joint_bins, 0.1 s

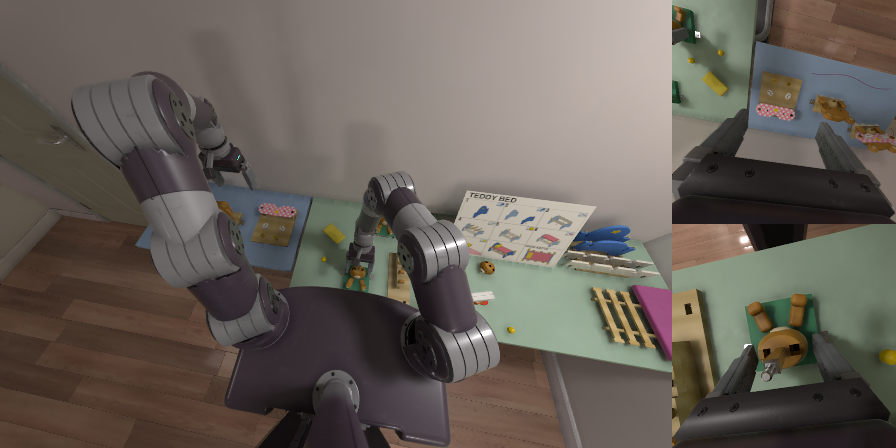R joints -24 61 29 82 19 30 7, 315 -37 44, -38 0 -92, 3 100 -1, 77. L joints 27 22 7 98 0 53 -27, 419 376 383, 0 0 -100, 0 100 0, 94. Torso joints 806. Base. Camera 10 11 909, 50 7 -86, 14 -99 0

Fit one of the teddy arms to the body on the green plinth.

128 128 128 128 128 128 128 208 128 128 128 128 128 128 128 255 128 128 128 128
